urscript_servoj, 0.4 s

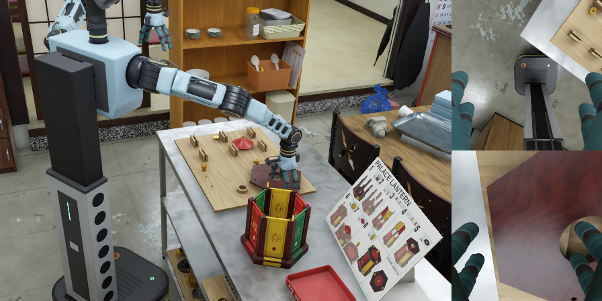R joints 68 69 -110 54 -70 52 104, 406 -594 43, 0 0 -100, 56 83 0, 95, tips 19 -55 131, 19 56 131, -19 56 131, -19 -55 131. L joints 118 32 -95 96 -65 97 -25, 441 92 442, 0 0 -100, 0 -100 0, 112, tips 19 66 131, 19 -66 131, -19 -66 131, -19 66 131. Torso joints 808. Base. Camera -1047 -1258 1126, 72 47 -52, 57 -82 5
servoj([1.1837, 1.2076, -1.9220, 0.9491, -1.2215, 0.9134, 1.8177]) # right
rq_move(39) # right
set_thumb([0.019, -0.055, 0.131]) # right
set_index([0.019, 0.056, 0.131]) # right
set_middle([-0.019, 0.056, 0.131]) # right
set_ring([-0.019, -0.055, 0.131]) # right
servoj([2.0675, 0.5520, -1.6571, 1.6830, -1.1316, 1.6979, -0.4296]) # left
rq_move(0) # left
set_thumb([0.019, 0.066, 0.131]) # left
set_index([0.019, -0.066, 0.131]) # left
set_middle([-0.019, -0.066, 0.131]) # left
set_ring([-0.019, 0.066, 0.131]) # left
set_torso([0.808])
set_base([0.000, 0.000, 0.0000])

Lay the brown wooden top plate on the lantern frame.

servoj([1.1660, 1.1874, -1.9289, 0.9206, -1.1990, 0.8968, 1.8029]) # right
rq_move(50) # right
set_thumb([0.019, -0.050, 0.131]) # right
set_index([0.019, 0.052, 0.131]) # right
set_middle([-0.019, 0.051, 0.131]) # right
set_ring([-0.019, -0.051, 0.131]) # right
set_base([0.000, 0.000, -0.0001])
